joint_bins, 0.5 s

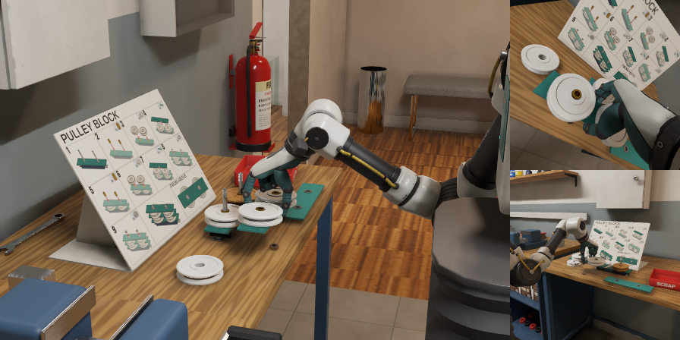R joints 13 19 112 15 -86 9, 492 -315 931, 1 0 -100, 100 -4 1, 50, tips 16 14 124, 23 79 125, 6 79 126, -10 42 56, -22 42 51. Torso joints 388. Base. Camera 162 1005 1485, 25 -91 -33, -97 -26 0

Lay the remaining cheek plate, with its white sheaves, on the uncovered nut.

110 116 122 115 150 123 93 128 128 128 128 128 128 128 128 128 127 129 128 128 128 128 128 128 128 128
